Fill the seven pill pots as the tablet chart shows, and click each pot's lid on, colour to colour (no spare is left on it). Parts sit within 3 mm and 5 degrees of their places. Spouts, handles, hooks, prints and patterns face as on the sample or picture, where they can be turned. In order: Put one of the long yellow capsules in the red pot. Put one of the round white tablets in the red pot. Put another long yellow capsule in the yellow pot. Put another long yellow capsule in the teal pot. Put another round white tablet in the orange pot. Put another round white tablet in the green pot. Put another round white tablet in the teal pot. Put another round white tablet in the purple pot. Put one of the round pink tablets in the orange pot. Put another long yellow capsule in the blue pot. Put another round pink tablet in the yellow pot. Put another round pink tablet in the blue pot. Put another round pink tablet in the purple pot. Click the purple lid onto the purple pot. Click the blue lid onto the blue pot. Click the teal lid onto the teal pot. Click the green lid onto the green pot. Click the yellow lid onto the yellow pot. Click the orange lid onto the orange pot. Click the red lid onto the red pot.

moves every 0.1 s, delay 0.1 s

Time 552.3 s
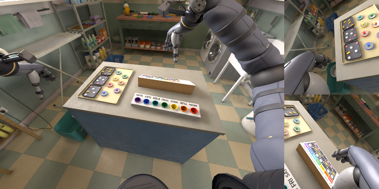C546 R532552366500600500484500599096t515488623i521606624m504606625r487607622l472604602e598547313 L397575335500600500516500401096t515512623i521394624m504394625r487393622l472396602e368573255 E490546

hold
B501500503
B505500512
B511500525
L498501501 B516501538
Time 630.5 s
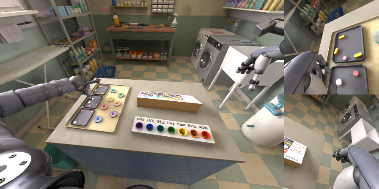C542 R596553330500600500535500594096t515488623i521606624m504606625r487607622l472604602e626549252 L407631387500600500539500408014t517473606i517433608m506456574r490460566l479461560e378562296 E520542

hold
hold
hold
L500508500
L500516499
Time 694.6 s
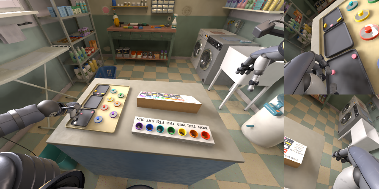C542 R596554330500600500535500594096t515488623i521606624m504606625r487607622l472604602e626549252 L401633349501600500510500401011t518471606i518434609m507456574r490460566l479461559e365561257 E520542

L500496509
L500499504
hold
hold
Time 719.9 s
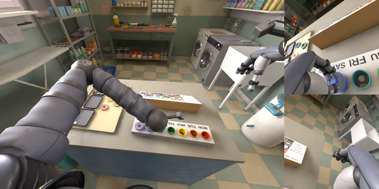C542 R596554330500600500535500594096t515488623i521606624m504606625r487607622l472604602e626549251 L510622325500600500518500402008t514467624i524444625m506442625r490457556l478458551e447550335 E520542

L500505500
L500504500
hold
hold
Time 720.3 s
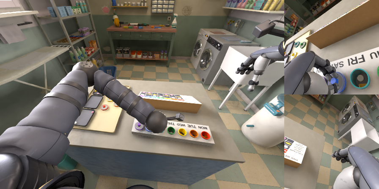C542 R596554330500600500535500594096t515488623i521606624m504606625r487607622l472604602e626549251 L510624325500600500518500402008t514467624i524444625m506442625r490457556l478458551e447552335 E520542

L500507500
L500512500
L499516499t502490497
L499519500e505508500
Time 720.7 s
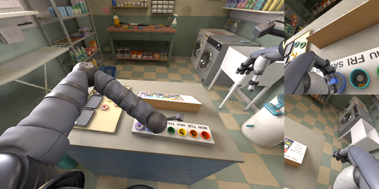C542 R596554331500600500535500594096t515488623i521606624m504606625r487607622l472604602e627549252 L510625325501600500518500402008t514466624i523444625m506442625r490457556l478458551e447553336 E520542

L499520500
L499519500
L499513500
L499506500
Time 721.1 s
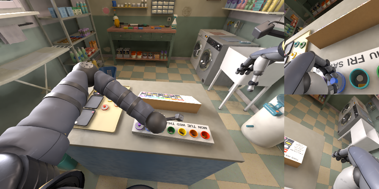C542 R596554331500600500535500594096t515488623i521606624m504606625r487607622l472604602e627549253 L511625326501600501519501402008t513466623i523444625m506442624r490457556l478458551e447552337 E520542

L499501500
L500497499
L500497499
hold
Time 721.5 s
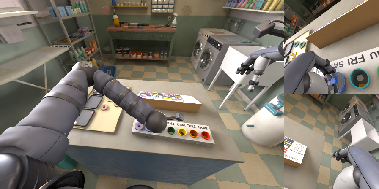C542 R596554330500600500535500594096t515488623i521606624m504606625r487607622l472604602e626549251 L510624325500600499519499402008t514466624i524444625m506442625r490457556l478458551e447552335 E520542

L500498500
hold
Lt501493498i499504499m500504499
L500498500t500498500i500501500m500501500
Lt500501500i500499500m500499500
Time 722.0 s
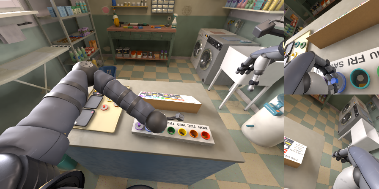C542 R596554330500600500535500594096t515488623i521606624m504606625r487607622l472604602e626549251 L510624325500600500518500402009t515466624i524444625m506442625r490457556l478458551e447552335 E520542

L500497500t500502500i500498500m500498500
L499495500t500503499i500497499m500497499
L498488502t500504500i500495500m500496500
L494482506i500493500m500494500r500501502l501502502
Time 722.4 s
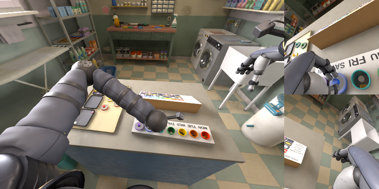C542 R596554330500600500535500594096t515488623i521606624m504606625r487607622l472604602e626549251 L510622325500600500518500402014t514469624i524441625m506439625r490457556l478458551e447551335 E520542

L484483518500501500500t501503501i500494501r500502506l500501503e472484497
L475488530500503500500r500501504l501502506e457487494
L469494537500504500500i500498500r500501503e451492490
L467498540500505500500i500499500r500500502l500500503e449496487
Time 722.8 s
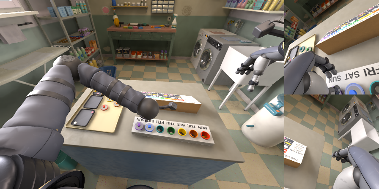C542 R596554330500600500535500594096t515488623i521606624m504606625r487607622l472604602e626549251 L500616337500600500515500401023t515473625i524435625m506434625r490459561l479460556e430545333 E520542

L467500541500506500500l500500502e451499484
L468500540501506500500r500500502l500500502e456500483
L468500540501506500500r500500502e460502482
L467500540500507500500r500500502e464502481
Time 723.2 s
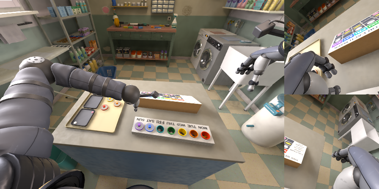C542 R596554330500600500535500594096t515488623i521606624m504606625r487607622l472604602e626549251 L488616352500600500507500400024t515473625i524434625m506434625r490459563l478461559e414545328 E520542

L467500540500507500500r500500502e468503481
L467500540501507500500e472504482
L467500540500507500500e477503484
L468499540500507500500r500501501e484502488
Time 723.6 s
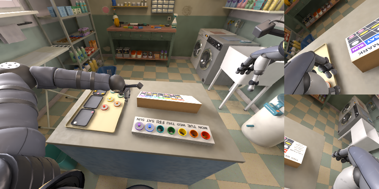C542 R596554330500600500535500594096t515488623i521606624m504606625r487607622l472604602e626549251 L474616370500600500496500400024t515473625i524434625m506434625r490459565l478460559e400546320 E520542

L468499540501507500500e487503490
L467500540501507500500e490503492
L467501540500507500500e495503496
L468500540500507500500e499501499
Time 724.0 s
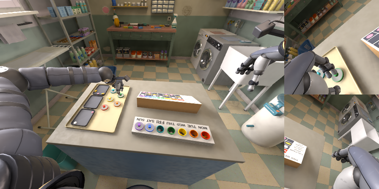C542 R596554330500600500535500594096t515488623i521606624m504606625r487607622l472604602e626549251 L460616387500600500486500401024t515473625i524434625m506434625r490460566l478460559e394547315 E520542

L468500540501506500500
L468501539501506500500
L471508535501506500500
L476516530501505500500
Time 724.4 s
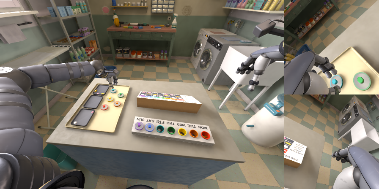C542 R596554330500600500535500594096t515488623i521606624m504606625r487607622l472604602e626549252 L446616405501600500477500403024t515473625i524434625m506434625r490460566l478460559e395548316 E520542

L485520518501504501500
L495521506
L500513500500501500500
L500504499
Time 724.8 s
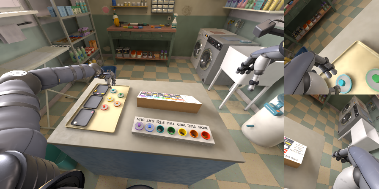C542 R596554330500600500535500594096t515488623i521606624m504606625r487607622l472604602e626549251 L441625411500600500472500404024t515473625i524434625m506434625r490460566l478460559e399552319 E520542

hold
L500500500
L500501500
L501509500
L501516499e504504502
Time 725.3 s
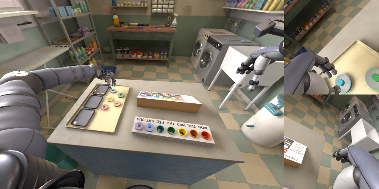C542 R596554330500600500535500594096t515488623i521606624m504606625r487607622l472604602e626549251 L441625411500600500472500404024t515473625i524434625m506434625r490460566l478460559e400554320 E520542

L500518499e504503503
L500514500
L500508500
hold
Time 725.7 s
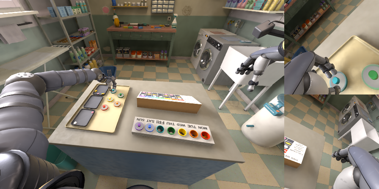C542 R596554330500600500535500594096t515488623i521606624m504606625r487607622l472604602e626549251 L441632411500600500472500404024t515473625i524434625m506434625r490460566l478460559e401555321 E520542

hold
L500501500
Lt500495500i500504500m500504500
Lt500494500i500505500m500505500
Li500505500
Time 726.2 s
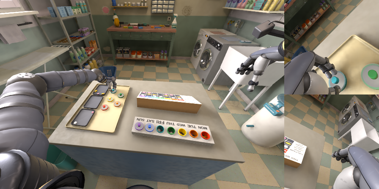C542 R596554330500600500535500594096t515488623i521606624m504606625r487607622l472604602e626549251 L441632411500600500472500404021t515472625i524436625m506436625r490460566l478460559e401555321 E520542

Lt500494500i500505500m500505500
Lt500495500i500501500m500505500
Lt500495500m500505500
Lt500499499i500502499m500501499
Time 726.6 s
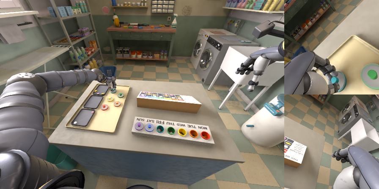C542 R596554330500600500535500594096t515488623i521606624m504606625r487607622l472604602e626549251 L441632411500600500472500404011t515466625i524439626m506441626r490460566l478460559e401555321 E520542

Lt500494498i499504499m500502498r500500499
Lt501490496i499506498m500504497r500500497l501500498
Lt501487496i499506499m500506498
Lt501489496r500500497l501500497
Li499506498r500500497
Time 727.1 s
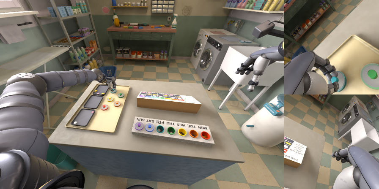C542 R596554330500600500535500594096t515488623i521606624m504606625r487607622l472604602e626549251 L441632411500600500472500404008t515464624i524441625m507441625r490460564l479460557e401555321 E520542

Lt501489497l501500498
L500498500i499505498r500500497l500500498
L500493500
L500483500r500499497l500500498
L500473500
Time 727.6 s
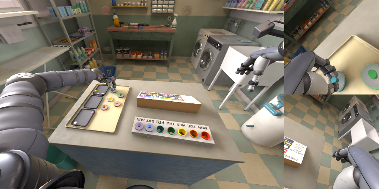C542 R596554330500600500535500594096t515488623i521606624m504606625r487607622l472604602e626549251 L441631411500600500472500404008t515465624i524441625m507442625r490460560l479460554e401555321 E520542

L501462499r500499498l500499498
L504455496
L513458486e491480491
L522467475r500499499l500499499e490482490
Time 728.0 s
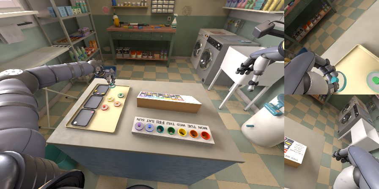C542 R596554330500600500535500594096t515488623i521606624m504606625r487607622l472604602e626549251 L442616410500600500472500404008t515464624i524441625m507442625r490459558l478460552e398550318 E520542

L530481467
L535493463
L537500462r500499499l500499499
L536501462
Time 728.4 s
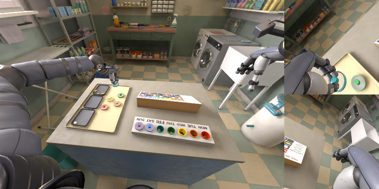C542 R596554330500600500535500594096t515488623i521606624m504606625r487607622l472604602e626549252 L456607395500600500472500404008t515464624i524441625m507442625r490458557l478459552e394545314 E520542

L536500462e502495501
L536500461e506494504
L537500461e509495507
L537500461e514494510
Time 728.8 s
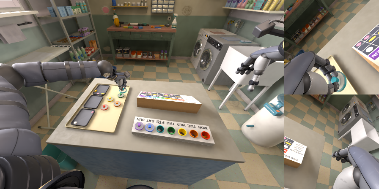C542 R596554330500600500535500594096t515488623i521606624m504606625r487607622l472604602e626549251 L470607380500600500472500404008t515464624i524441625m507442625r490458556l478458551e395543315 E520542

L536500462
L536500462
L537500461
L537500461
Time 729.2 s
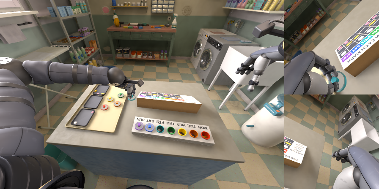C542 R596554330500600500535500594096t515488623i521606624m504606625r487607622l472604602e626549251 L485607364500600500472500404008t515464624i524441625m507442625r490458556l478458551e401541320 E520542

L536500462e534493517
L536500462e538491517
L536500462e542492516
L536500461e545496515
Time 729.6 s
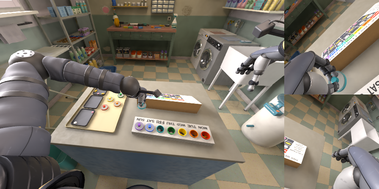C542 R596554330500600500535500594096t515488623i521606624m504606625r487607622l472604602e626549251 L501607347500600500472500404008t515464624i524441625m507442625r490458556l478458551e415538327 E520542

L536501461e549496513
L535503462e553497510
L532510466
L526518473
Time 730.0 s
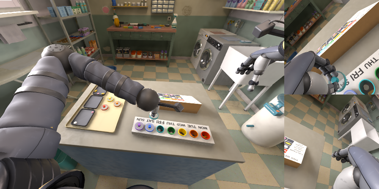C542 R596554330500600500535500594096t515488623i521606624m504606625r487607622l472604602e626549251 L516607330500600500472500404008t515464624i524441625m507442625r490458556l478458551e436536332 E520542

L515523484
L505522494
L500514500
hold
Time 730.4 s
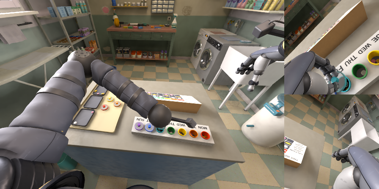C542 R596554330500600500535500594096t515488623i521606624m504606625r487607622l472604602e626549251 L524616322500600500472500404008t515464624i524441625m507442625r490458556l478458551e449542334 E520542

L499500500
hold
L500501500
L500506500
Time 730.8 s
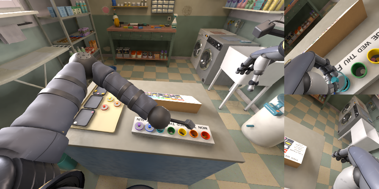C542 R596554330500600500535500594096t515488623i521606624m504606625r487607622l472604602e626549251 L523617322500600500472500404008t515464624i524441625m507442625r490458556l478458551e449543335 E520542

L500512499e505505500
L500512499
L500509499
L500507500
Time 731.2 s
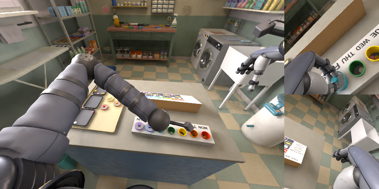C542 R596554330500600500535500594096t515488623i521606624m504606625r487607622l472604602e626549251 L524621322500600500472500404008t515464624i524441625m507442625r490458556l478458551e450545335 E520542

L500506500
L500505500
L500504500
L500503500
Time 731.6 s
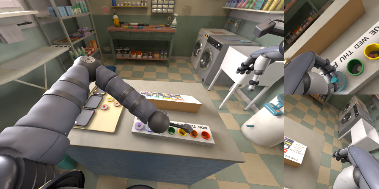C542 R596554330500600500535500594096t515488623i521606624m504606625r487607622l472604602e626549251 L524624322500600500472500404008t515464624i524441625m507442625r490458556l478458551e451547335 E520542

Lt502489496m499506497r499499500
hold
hold
L500507500
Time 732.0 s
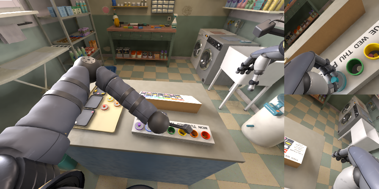C542 R596554330500600500535500594096t515488623i521606624m504606625r487607622l472604602e626549252 L524624322500600500472500404008t515464624i524441625m506442625r490457556l478458551e451547335 E520542

L500512500
L499516500t501489497m500504499
L499519500
L500520500
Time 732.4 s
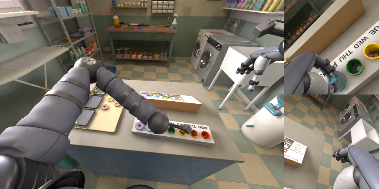C542 R596554331500600500535500594096t515488623i521606624m504606625r487607622l472604602e627549252 L524625323501600501472501404008t515465624i524441625m506442625r490457556l478458551e451548336 E520542

L499519500
L499513500e504503500
L499506500
L500501500
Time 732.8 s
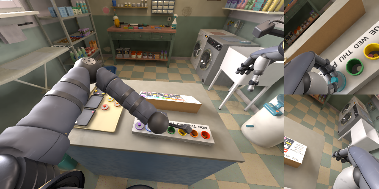C542 R596554331500600500535500594096t515488623i521606624m504606625r487607622l472604602e627549252 L524625323501600500472501404008t514465624i524441625m506442625r490457556l478458551e451548336 E520542

L500497500
hold
L500497499
hold
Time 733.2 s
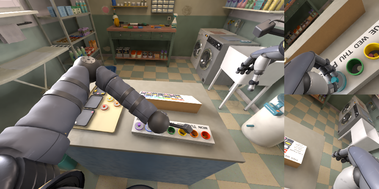C542 R596554330500600500535500594096t515488623i521606624m504606625r487607622l472604602e626549251 L524624322500600499472500404008t515464624i524441625m506442625r490457556l478458551e451547335 E520542

L500498500
hold
Lt501492498i499505499m500504498
Lt500497499i500502499m500501499
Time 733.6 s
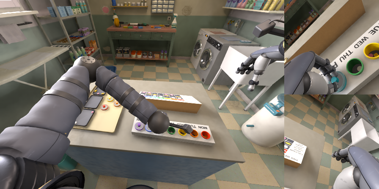C542 R596554330500600500535500594096t515488623i521606624m504606625r487607622l472604602e626549251 L524624322500600500472500404008t515465624i524441626m506442625r490457556l478458551e451547335 E520542

L500498500t500501500i500499500m500499500
L500497500t500502500i500498500m500498500
L499495500t500503500i500496500m500497500
L497488502t500503500i500495500m500495500
L494481507t500506500i500495500m500494500r500502503l501502503
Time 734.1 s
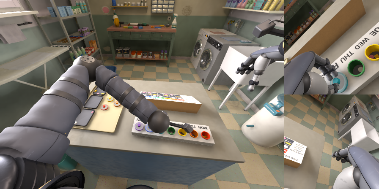C542 R596554330500600500535500594096t515488623i521606624m504606625r487607622l472604602e626549251 L524623322500600500472500404012t515467624i524439625m506440625r490457556l478458551e450546335 E520542

L484483518m500495500r501503504l501503504e473485497
L473489529r500502507l500502504e459488495
L467495536l501502504e450495493
L465498539r500500504e451499490
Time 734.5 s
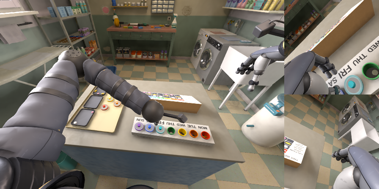C542 R596554330500600500535500594096t515488623i521606624m504606625r487607622l472604602e626549251 L515616331500600500472500404024t515472624i524434625m506434625r490460562l478460555e433541333 E520542

L465500540l501501503e453501488
L466500540r500500502e457502486
L466500539r500500502e461502485
L466500539501501500500l500499501e465501484
